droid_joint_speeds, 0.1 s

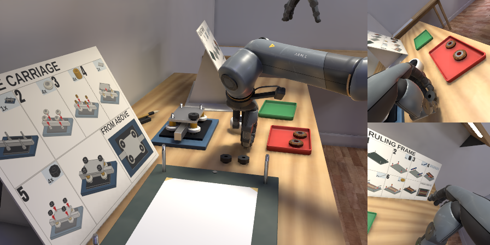R joints 38 53 -32 133 40 -98 62, 529 -144 293, 0 0 -100, 100 0 0, 96, tips 17 -13 122, 29 106 123, 6 107 125, -18 107 121. L joints -20 47 9 114 79 -74 -60, 388 378 30, -1 1 -100, -47 88 1, 21, tips 17 -28 123, 25 -65 125, 6 -65 124, -13 -40 63. Torso joints 702. Camera -95 1139 395, 64 -69 -34, -74 -68 0

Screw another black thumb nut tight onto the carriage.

[0.00, 0.00, 0.00, -0.01, 0.00, 0.00, 0.00, 0.00, 0.000, 0.000, 0.000, 0.000, 0.000, 0.000, 0.000, 0.000, 0.000, 0.000, 0.000, 0.000, -0.04, 0.06, 0.29, 0.42, -0.15, 0.01, 0.93, 0.94, 0.000, 0.000, 0.000, -0.001, 0.012, -0.004, 0.000, 0.000, 0.000, 0.000, 0.000, 0.000, 0.000]
